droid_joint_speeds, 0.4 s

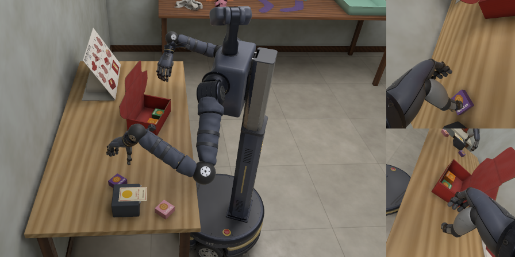R joints 28 52 -20 108 94 -91 -55, 433 -248 925, 0 3 -100, -2 100 3, 43, tips 15 17 124, 21 76 125, 4 76 125, -13 77 122, -28 78 110. L joints -20 49 30 122 64 -76 -20, 405 426 899, 5 12 -99, -90 43 0, 75, tips 15 -2 124, 21 -92 126, 4 -92 125, -13 -93 121, -28 -94 108. Torso joints 686. Base. Camera -214 1536 2069, 20 -75 -62, -96 -29 4

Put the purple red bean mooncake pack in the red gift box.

[0.00, 0.00, 0.00, 0.00, 0.00, 0.00, 0.00, 0.55, 0.000, 0.000, 0.000, 0.000, 0.000, 0.000, 0.000, 0.000, 0.000, 0.000, 0.000, 0.000, 0.000, 0.000, 0.000, -0.09, -0.18, -0.01, -0.27, -0.21, 0.25, -0.11, 0.21, 0.000, 0.000, 0.000, 0.000, 0.000, 0.000, 0.000, 0.000, 0.000, 0.000, 0.000, 0.000, 0.000, 0.000, 0.000, 0.000, 0.000, 0.000, 0.000]
